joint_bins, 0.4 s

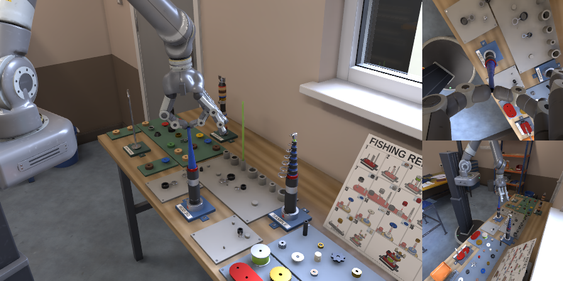R joints -25 29 -53 126 24 45 -15, 462 -157 288, 3 -3 -100, 65 -76 5, 2, tips 0 -15 158, 30 103 173, 0 11 160, -30 94 176. Torso joints 894. Base. Camera -266 -850 763, 68 57 -46, 63 -78 -4

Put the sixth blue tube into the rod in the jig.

145 141 148 130 154 112 115 0 128 128 128 128 128 128 128 128 128 128 128 128 128 128 128 128
